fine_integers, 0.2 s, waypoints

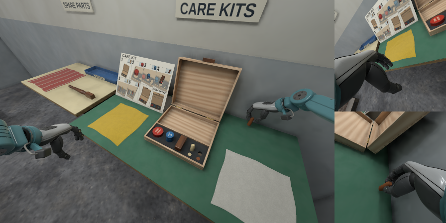R 615 -462 860, 0 0 -100, 87 50 0, 9, tips 16 36 124, 24 61 125, 7 58 125. L 409 350 934, 0 0 -100, -100 0 0, 61, tips 15 -9 124, 24 -85 125, 6 -85 125. Base. Head 0 43. Camera 165 0 1335, 74 0 -68, 0 -100 0
61512,-46241,86026,15685,27187,-14,859,1581,3625,12399,2415,6122,12522,656,5846,12508,40877,34986,93378,22217,-22180,-13,6130,1528,-876,12438,2376,-8486,12535,621,-8527,12533,0,0,0,-17,7444

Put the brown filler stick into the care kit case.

60547,-45282,90480,15689,27197,-17,0,1779,5917,11522,2162,4762,12060,589,4679,12002,40859,35010,93299,22212,-22189,2,6167,1539,-818,12440,2374,-8512,12534,611,-8518,12528,16,29,-1,-30,7434
